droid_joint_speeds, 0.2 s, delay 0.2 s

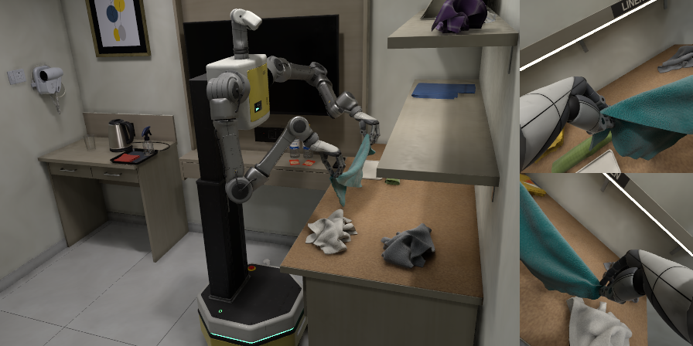R joints 5 12 -31 139 -5 -98 25, 473 -144 215, 9 1 -100, 98 16 9, 2, tips 19 50 133, 25 69 135, 6 69 136, -11 63 132. L joints 29 77 -63 128 11 -40 86, 550 273 214, 14 -23 -96, -98 14 -17, 0, tips 17 -41 135, 26 -55 136, 6 -54 136, -11 -51 132. Torso joints 864. Base. Camera 884 -1787 887, -37 85 -36, 92 38 -7

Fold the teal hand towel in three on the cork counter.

[-0.07, 0.06, 0.05, -0.20, 0.15, 0.29, -0.07, 1.00, 0.000, 0.000, 0.000, 0.000, 0.000, 0.000, 0.000, 0.000, 0.000, 0.000, 0.000, 0.000, -0.07, -0.17, -0.02, -0.18, -0.12, 0.00, -0.05, 1.00, 0.000, 0.000, 0.000, 0.000, 0.000, 0.000, 0.000, 0.000, 0.000, 0.000, 0.000, 0.000, 0.000, 0.000, 0.000, 0.00]
